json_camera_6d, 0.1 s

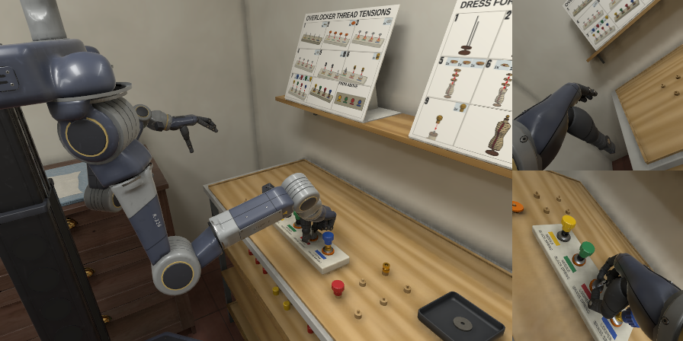R 154 182 920, 3 88 47, 56 -40 72, 10, tips 18 29 107, 18 63 108, 7 45 63, -11 43 55, -22 42 51. L -198 -115 1249, 52 67 53, -74 67 -11, 96, tips 15 12 123, 21 -106 124, 4 -106 125, -13 -107 122, -28 -104 102. Base. Camera 589, -8 -91 -41
{"right": {"position": [0.154, 0.182, 0.920], "rotation": [-0.828, -0.239, 0.508, 0.560, -0.404, 0.723], "gripper": 0.010, "thumb": [0.018, 0.029, 0.107], "index": [0.018, 0.063, 0.108], "middle": [0.007, 0.045, 0.063], "ring": [-0.011, 0.043, 0.055], "little": [-0.022, 0.042, 0.051]}, "left": {"position": [-0.198, -0.115, 1.249], "rotation": [0.427, 0.335, -0.840, -0.738, 0.666, -0.110], "gripper": 0.096, "thumb": [0.015, 0.012, 0.123], "index": [0.021, -0.106, 0.124], "middle": [0.004, -0.106, 0.125], "ring": [-0.013, -0.107, 0.122], "little": [-0.028, -0.104, 0.102]}, "base": [0.000, 0.000, 0.000]}

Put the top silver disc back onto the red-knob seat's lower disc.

{"right": {"position": [0.154, 0.182, 0.919], "rotation": [-0.827, -0.220, 0.518, 0.561, -0.399, 0.726], "gripper": 0.000, "thumb": [0.018, 0.037, 0.103], "index": [0.020, 0.054, 0.104], "middle": [0.007, 0.044, 0.063], "ring": [-0.011, 0.044, 0.055], "little": [-0.021, 0.041, 0.051]}, "left": {"position": [-0.198, -0.115, 1.249], "rotation": [0.427, 0.335, -0.840, -0.738, 0.666, -0.110], "gripper": 0.096, "thumb": [0.015, 0.012, 0.123], "index": [0.021, -0.106, 0.124], "middle": [0.004, -0.106, 0.125], "ring": [-0.013, -0.107, 0.122], "little": [-0.028, -0.104, 0.102]}, "base": [0.000, 0.000, 0.000]}
